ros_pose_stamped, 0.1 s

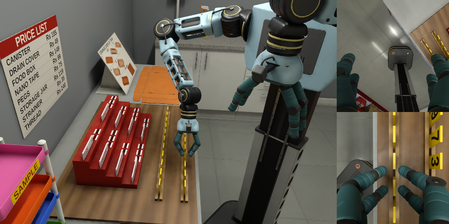R 353 -195 97, 29 26 -92, 65 -76 -1, 16, tips 19 -16 131, 19 16 131, -19 16 131, -19 -16 131. L 539 134 492, 0 0 -100, 0 -100 0, 112, tips 19 66 131, 19 -66 131, -19 -66 131, -19 66 131. Base. Camera 1027 304 774, -64 -57 -51, -68 73 4
right_pose: {position: {x: 0.3528, y: -0.1946, z: 0.0965}, orientation: {x: -0.920, y: -0.338, z: -0.186, w: 0.071}}
right_gripper: {position: 0.0163}
right_thumb: {thumb_x: 0.0186, thumb_y: -0.0163, thumb_z: 0.1313}
right_index: {index_x: 0.0186, index_y: 0.0161, index_z: 0.1312}
right_middle: {middle_x: -0.0186, middle_y: 0.0161, middle_z: 0.1312}
right_ring: {ring_x: -0.0186, ring_y: -0.0161, ring_z: 0.1312}
left_pose: {position: {x: 0.5388, y: 0.1337, z: 0.4915}, orientation: {x: -1.000, y: 0.000, z: 0.001, w: 0.001}}
left_gripper: {position: 0.1117}
left_thumb: {thumb_x: 0.0186, thumb_y: 0.0661, thumb_z: 0.1310}
left_index: {index_x: 0.0186, index_y: -0.0661, index_z: 0.1311}
left_middle: {middle_x: -0.0186, middle_y: -0.0661, middle_z: 0.1310}
left_ring: {ring_x: -0.0186, ring_y: 0.0661, ring_z: 0.1310}
base: {forward: 0.0000, left: 0.0000, turn_left: 0.000}

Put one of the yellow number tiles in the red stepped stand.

right_gripper: {position: 0.0161}
right_thumb: {thumb_x: 0.0186, thumb_y: -0.0163, thumb_z: 0.1308}
right_index: {index_x: 0.0186, index_y: 0.0159, index_z: 0.1314}
right_middle: {middle_x: -0.0186, middle_y: 0.0159, middle_z: 0.1314}
right_ring: {ring_x: -0.0186, ring_y: -0.0159, ring_z: 0.1314}
left_pose: {position: {x: 0.5388, y: 0.1337, z: 0.4916}, orientation: {x: -1.000, y: 0.000, z: 0.001, w: 0.000}}
base: {forward: -0.0002, left: 0.0000, turn_left: 0.000}
